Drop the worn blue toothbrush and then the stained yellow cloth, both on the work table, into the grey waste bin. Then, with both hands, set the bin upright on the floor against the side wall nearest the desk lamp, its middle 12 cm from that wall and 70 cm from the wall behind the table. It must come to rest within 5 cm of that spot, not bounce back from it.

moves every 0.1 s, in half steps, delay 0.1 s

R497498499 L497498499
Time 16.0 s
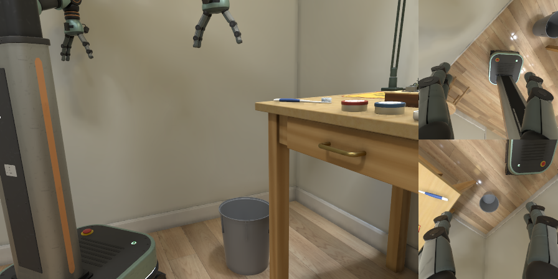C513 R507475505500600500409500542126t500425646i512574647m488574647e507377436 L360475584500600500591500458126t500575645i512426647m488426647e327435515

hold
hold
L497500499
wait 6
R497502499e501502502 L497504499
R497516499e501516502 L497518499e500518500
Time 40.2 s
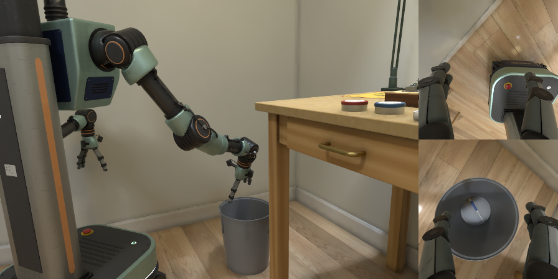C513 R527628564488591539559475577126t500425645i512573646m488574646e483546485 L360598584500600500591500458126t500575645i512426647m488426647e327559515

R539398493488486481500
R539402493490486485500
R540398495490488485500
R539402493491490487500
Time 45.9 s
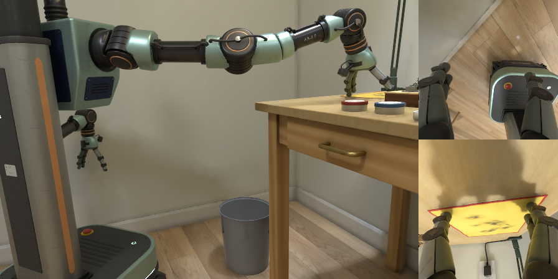C513 R623520483544586523459496591126t500424645i512574646m488574646e519486465 L360598584500600500591500458126t500575645i512426647m488426647e327559515

R470500499494500514500
R463500499491500518500
R456500498490500521500
R454500499489500522500
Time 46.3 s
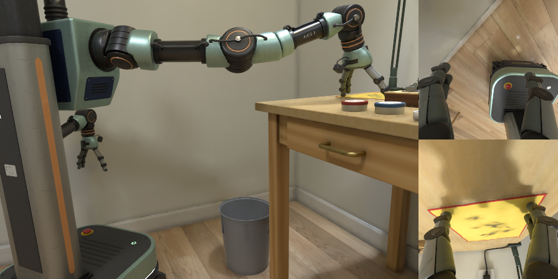C513 R618520483535592519459497591126t500424645i512574646m488574646e520486466 L360598584500600500591500458126t500575645i512426647m488426647e327559515

R455500496487500522500t500502500
R453502497489500523500i500499500
R452502498489500523500t500502500i500499501
R456500498489498522500
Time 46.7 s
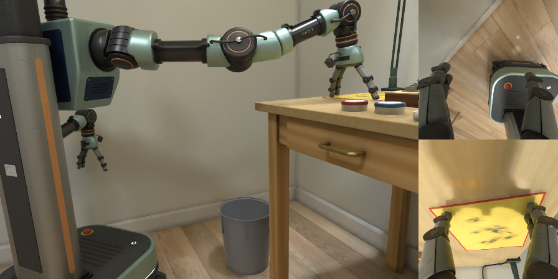C513 R608521482520597511460498591126t500425645i512575646m488574646e520485469 L360598584500600500591500458126t500575645i512426647m488426647e327559515

R458500497489498522500
R463502499491500518500t500501501i500498501
R470502498492500515500
R477502498495500512500t500501501
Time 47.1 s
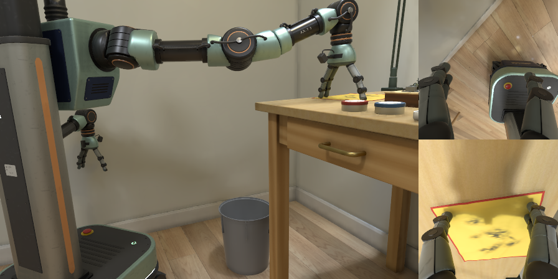C513 R600521482506600504459499591126t500425645i512575647m488574646e520485472 L360598584500600500591500458126t500575645i512426647m488426647e327559515

R484502499495500507500
R490502498497500504500i500498500
hold
hold
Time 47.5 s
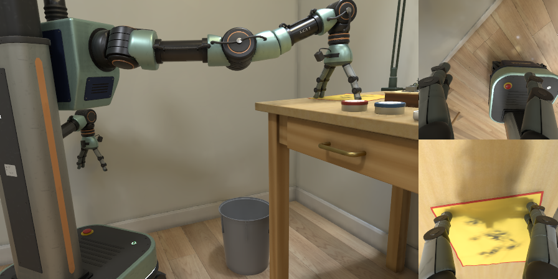C513 R596521482500600500459500591126t500425646i512575647m488574646e520484473 L360598584500600500591500458126t500575645i512426647m488426647e327559515

Ri500498501
Rt500505500i500494500m500495500
Rm500494500
Rt500505500m500494500
Rt500505500i500494500m500494500
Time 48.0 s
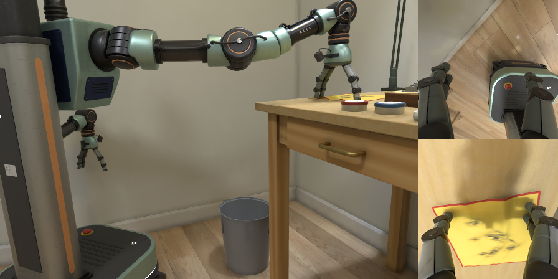C513 R596521482500600500459500591126t500427645i512572646m488572646e520484473 L360598584500600500591500458126t500575645i512426647m488426647e327559515

Rt500505501i500493501m500494501
Rt500505501i500493501m500493501
Rt500505501i500493501m500493501
hold
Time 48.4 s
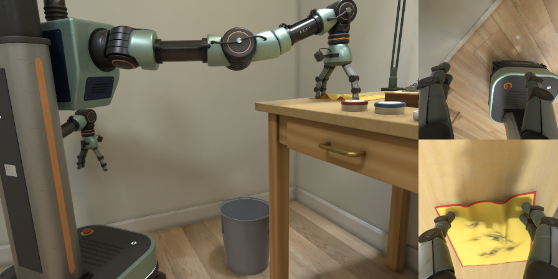C513 R596521482500600500459500591117t500431645i512565646m488565646e520484473 L360598584500600500591500458126t500575645i512426647m488426647e327559515

Rt500504500i500494500m500494500
Rt500504500i500494500m500494500
Rt500504500i500494500m500494500
Rt500505500i500493500m500494500
Ri500493501m500493501
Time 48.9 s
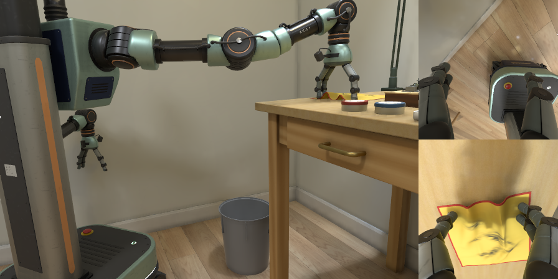C513 R596521482500600501459500591107t500435645i512559646m488559646e520484473 L360598584500600500591500458126t500575645i512426647m488426647e327559515

Rt500505501i500493501m500493501
Rt500505501i500493501m500493501
R499502498t500505500
Rt500505500i500494500m500495500
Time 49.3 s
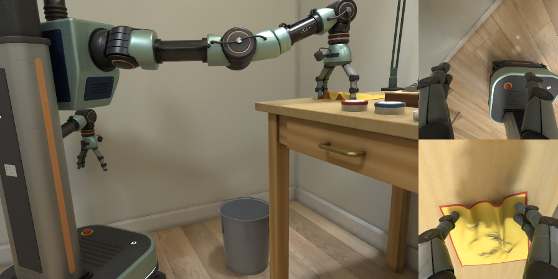C513 R596521482500600501459499591097t500440646i512554646m488553646e520484473 L360598584500600500591500458126t500575645i512426647m488426647e327559515

Rt500505500i500494500m500495500
Rt500505500i500494500m500495500
Rt500505500i500494500m500494500
Rt500505500i500494500m500494500
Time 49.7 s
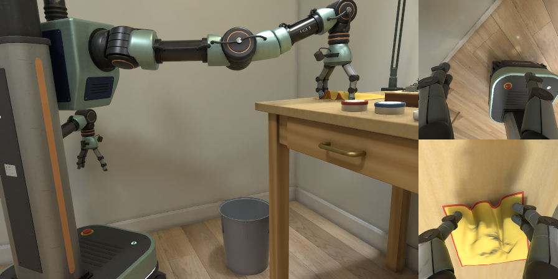C513 R596521482500600501459499591088t500445645i512549646m488550646e520484473 L360598584500600500591500458126t500575645i512426647m488426647e327559515

Rt500505500i500494500m500494500
Rt500505501i500494501m500494501
Rt500505501i500494501m500494501
Rt500505500i500494501m500494501
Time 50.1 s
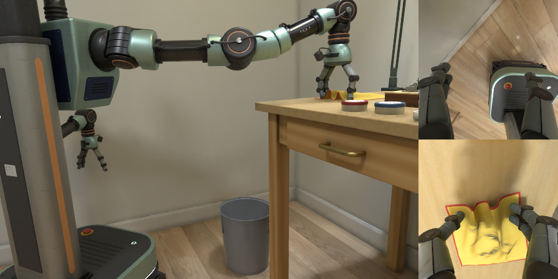C513 R596521482500600501459499591078t500449646i512544646m488545646e520484473 L360598584500600500591500458126t500575645i512426647m488426647e327559515

Rm500495500
Rt500504500i500495500m500495500
Rt500504500i500495500m500495500
Rt500504500m500495500
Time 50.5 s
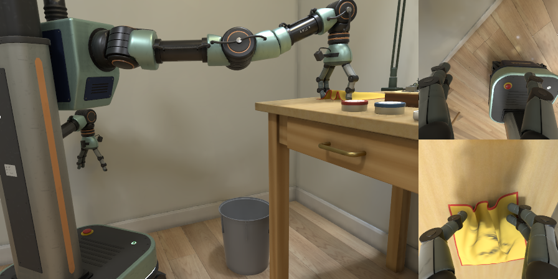C513 R596521482500600501459499591070t500454646i512541646m488540646e520484473 L360598584500600500591500458126t500575645i512426647m488426647e327559515

Rt500505500i500495500m500495500
Rt500505500i500495500m500495500
Rt500505500i500495500m500495500
Rt500505500i500495500m500495500
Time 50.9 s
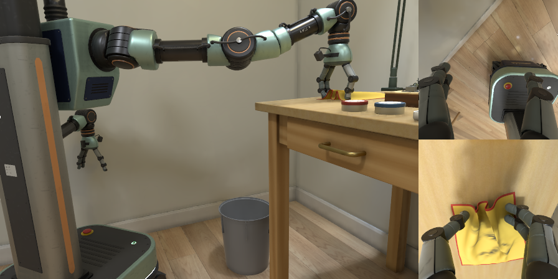C513 R596521482500600501459499591063t500458645i512537646m488537646e520484473 L360598584500600500591500458126t500575645i512426647m488426647e327559515

Rt500505500i500495500m500495500
Rt500505500m500495500
Rt500505500i500496500m500495500
Rt500505500i500496500m500495500
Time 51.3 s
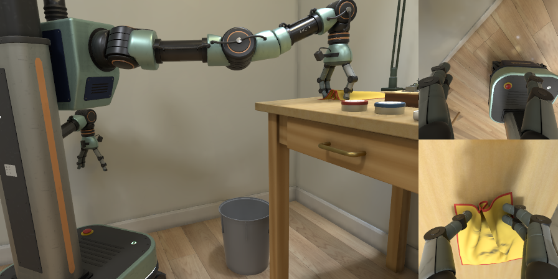C513 R596521481500600501459500591053t500463645i512533646m488532646e520484473 L360598584500600500591500458126t500575645i512426647m488426647e327559515

Rt500505500i500496500
Rt500505500i500496500m500496500
Rt500505500i500496500m500496500
Rt500505500i500496500m500496500
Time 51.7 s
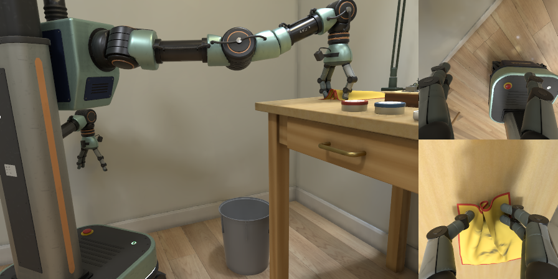C513 R596521481500600500459500591045t500467645i512529646m488528646e520484473 L360598584500600500591500458126t500575645i512426647m488426647e327559515

Rt500505500i500496500m500496500
Rt500505500i500496500m500496500
Rt500505500i500496501m500496501
Rt500505500i500496501m500496501
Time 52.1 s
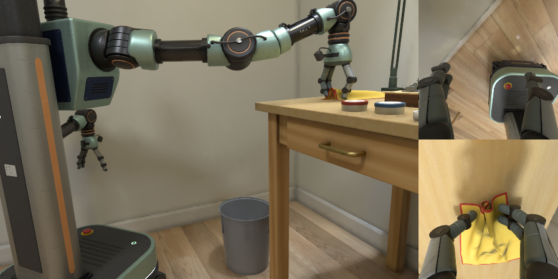C513 R596521481500600500459500591035t500472645i512524646m488523646e520484473 L360598584500600500591500458126t500575645i512426647m488426647e327559515

Rt500505500i500496500m500496500
Rt500505500i500495500m500495500
Rt500505500i500495500m500495500
Rt500505500m500495500
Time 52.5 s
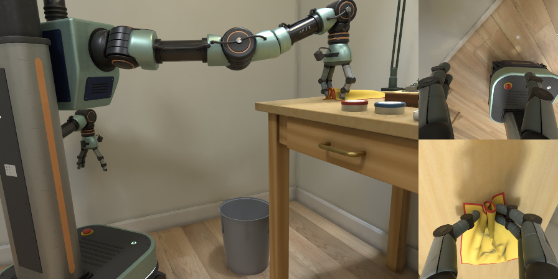C513 R596520482500600500459500591025t500478645i512520646m488519646e520484473 L360598584500600500591500458126t500575645i512426647m488426647e327559515

Rt500505500i500496500m500495500
Rt500504500i500496500m500495500
Rt500504500i500496500m500495500
Rt500504500i500496500m500495500
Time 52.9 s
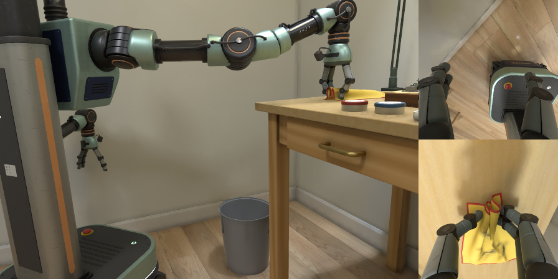C513 R596521481500600500459500591014t500483645i512515646m488513646e520484473 L360598584500600500591500458126t500575645i512426647m488426647e327559515

Rt500504500i500496500m500496500
Rt500504500i500496500m500496500
Rt500504500i500496500m500496500
Rt500504501i500496501m500496501
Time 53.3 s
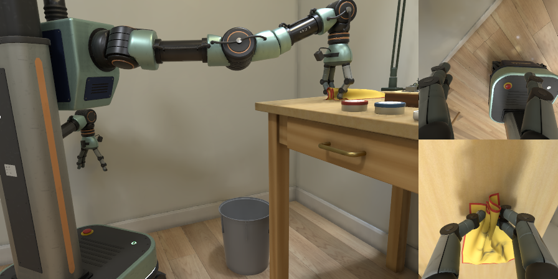C513 R596521481500600500459500591004t500488645i512510646m488508646e520484473 L360598584500600500591500458126t500575645i512426647m488426647e327559515

Rt500503501m500496501
Rt500504500i500496500m500495500
Rt500506500i500495500m500494500
Rt500501499i500494499m500495499
Rt500501499i500493499m500498499
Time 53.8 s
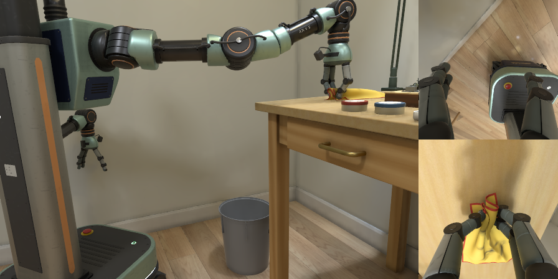C513 R596520481501600500459500591000t500490647i512507648m488505648e520484473 L360598584500600500591500458126t500575645i512426647m488426647e327559515

Rt500510496i500493497m500492496
Rt500523489i500485492m500483491
Rt500533480i500477486m500474485
Rt500535477i500474484m500472483
hold
Rm500472483
R498498501502500499500
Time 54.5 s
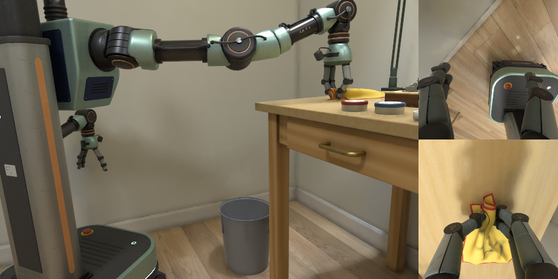C513 R596520481500600500459500591000t500491646i512504647m488504647e520484473 L360598584500600500591500458126t500575645i512426647m488426647e327559515

R498486501503498496500
R498468505504496491500
R497448515508492485500
R493444535511488478500
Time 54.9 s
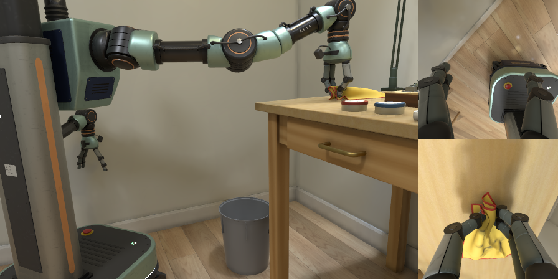C513 R597518482504600502458500591000t500491646i512504647m488504647e520486470 L360598584500600500591500458126t500575645i512426647m488426647e327559515

R490452559514486475500
R484468582514484475500
R479486599513482478500
R472506604511482481500 L500500500
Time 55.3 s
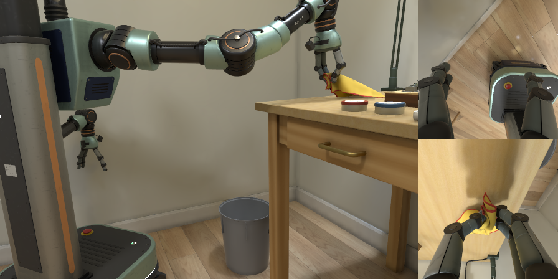C513 R595508494521597511449501586000t500491646i512504647m488504647e518487460 L360598584500600500591500458126t500575645i512426647m488426647e327559515

R467524602510484484500
R461538594507484487500
R456544585504484491500
R452552581504484494500
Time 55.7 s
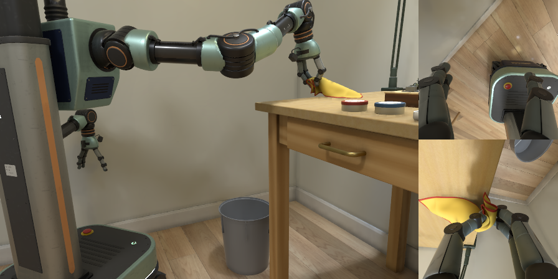C513 R589513516530593519439504579000t500491646i512504647m488504647e517489455 L360598584500600500591500458126t500575645i512426647m488426647e327559515

R449558571502484495500
R445566564502484495500
R442568554502484495500
R439572547501482497500
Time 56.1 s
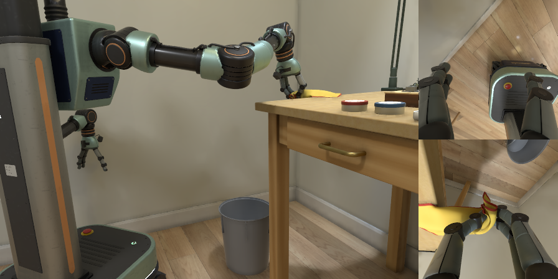C513 R578526533532592524430506571000t500491646i512504647m488504647e516497457 L360598584500600500591500458126t500575645i512426647m488426647e327559515

R439572543501482497500
R439576538503484496500
R439578534504484495500
R439580529507482496500
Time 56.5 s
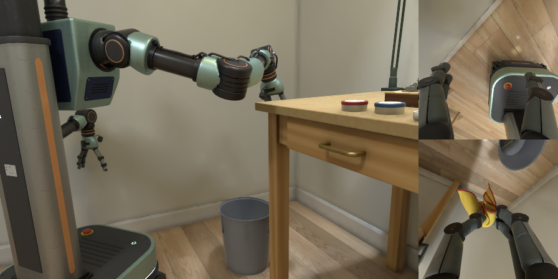C513 R565543543531591528422508562000t500491646i512504647m488504647e513505455 L360598584500600500591500458126t500575645i512426647m488426647e327559515

R436584528509482495500
R439584527511482495500
R441586526512482494500
R444584526513482491500
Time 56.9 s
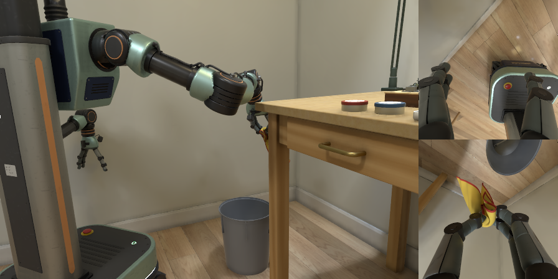C513 R553559549531588536415508553000t500492646i512504647m488504647e508515452 L360598584500600500591500458126t500575645i512426647m488426647e327559515

R446582526513484491500
R451576523514484493500
R461566520514486493500
R468554516512488492500
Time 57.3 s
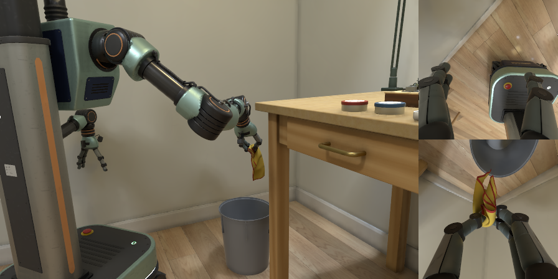C513 R540580555530581550409508541000t500492646i512504647m488504647e497531451 L360598584500600500591500458126t500575645i512426647m488426647e327559515

R472548515511490495500
R479534511507492496500
R484522508505496497500
R490512503504498498500
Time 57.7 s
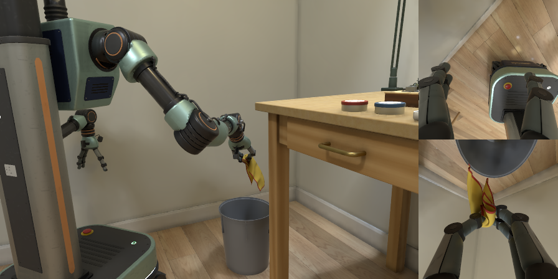C513 R534591559529576558407509534000t500492646i512504647m488504647e488539451 L360598584500600500591500458126t500575645i512426647m488426647e327559515

R496504500
hold
hold
hold
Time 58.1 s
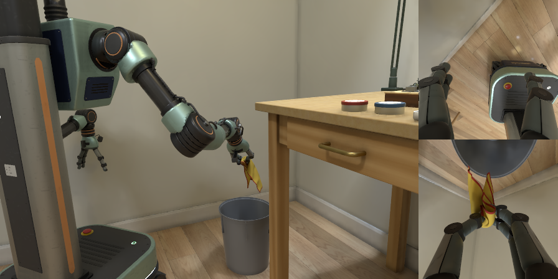C513 R533593560529575560406510534000t500492646i512504647m488504647e486541452 L360598584500600500591500458126t500575645i512426647m488426647e327559515

hold
hold
R502496499
hold
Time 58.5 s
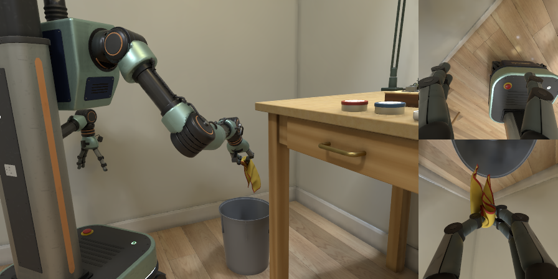C513 R533593560529575560406509534000t500492646i512504647m488504647e486541452 L360598584500600500591500458126t500575645i512426647m488426647e327559515

hold
hold
hold
hold
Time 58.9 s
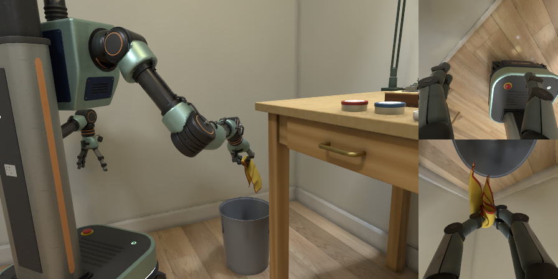C513 R533593560529575560406509534000t500492646i512504647m488504647e486541452 L360598584500600500591500458126t500575645i512426647m488426647e327559515

hold
hold
hold
R500500500 L499502498
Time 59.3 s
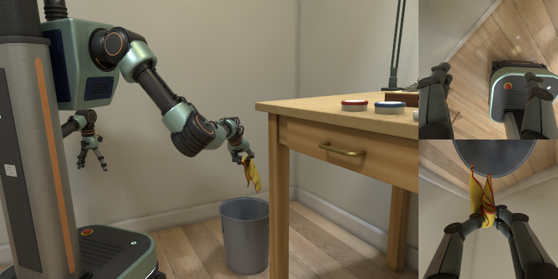C513 R533593560529575560406509534000t500492646i512504647m488504647e486541452 L360598584500600500591500458126t500575645i512426647m488426647e327559515

R500510500e500512500 L499510498e500512500
R497522499e502526499 L499524498e500526500
R497534499e501536497 L498534501e501538502
R500542500e498542501 L498544501e500540500
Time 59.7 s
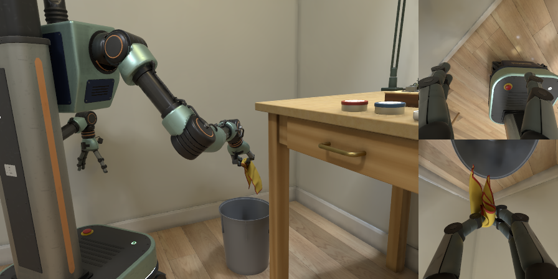C513 R533596560529575560406509534000t500492646i512504647m488504647e486544452 L360601584500600500591500458126t500575645i512426647m488426647e327561514

R500548500e495546503 L500550500e499540498
R499544498e496542502 L499546498e499540498
R499538498e500540500 L499540498e500540500
R499538498e500542500 L498538501e500542500
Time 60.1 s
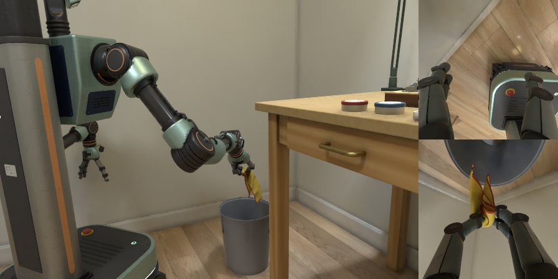C513 R533606560529575560406509534000t500492646i512504647m488504647e485553452 L360612584500600500591500458126t500575645i512426647m488426647e327570514

R498538501e500542500 L498538501e500542500
R498538501e500542500 L500540500e500542500
R500538500e500540500 L499540498e500542500
R499540498e500542500 L499542498e500542500
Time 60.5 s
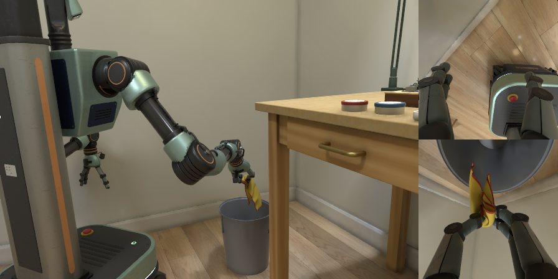C513 R533615560529575560406509534000t500492646i512504647m488504647e485562452 L360620584500600500591500458126t500575645i512426647m488426647e327579514

R499538498e500540500 L500538500e500540500
R497538499e500540500 L500538500e501540502
R498536501e500540500 L498536501e501540502
R500538500e500542500 L498540501e500542500
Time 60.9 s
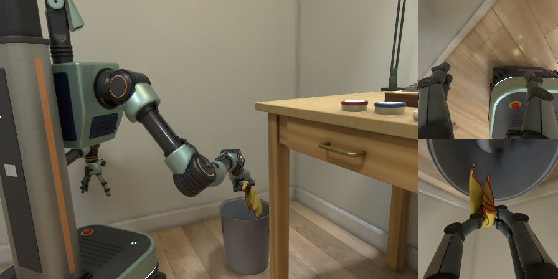C513 R533624560529575560406509534000t500492646i512504647m488504647e485571452 L360629584500600500591500458126t500575645i512426647m488426647e327588514

R500532500e504538498 L500534500e501542502
R500520500e507530496 L500522500e501538502
R499508498 L499510498e501522502
hold
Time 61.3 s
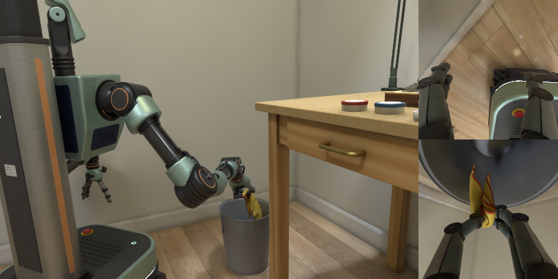C513 R533631560529575560406510534000t500492646i512504647m488504647e486579452 L360637584500600500591500458126t500575645i512426647m488426647e327597514

hold
hold
hold
hold
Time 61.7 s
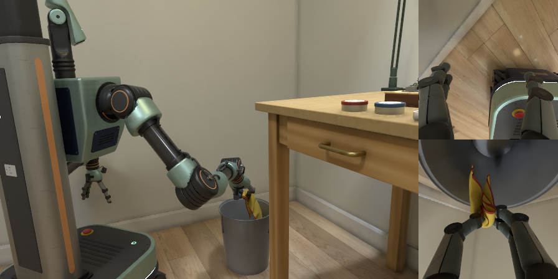C513 R533632559529575560406509534000t500492646i512504647m488504647e486580452 L360637584500600500591500458126t500575645i512426647m488426647e327598514

hold
Rt500533478
Rt500522486i500486491m500484490
Rt500495498i500511499m500510499
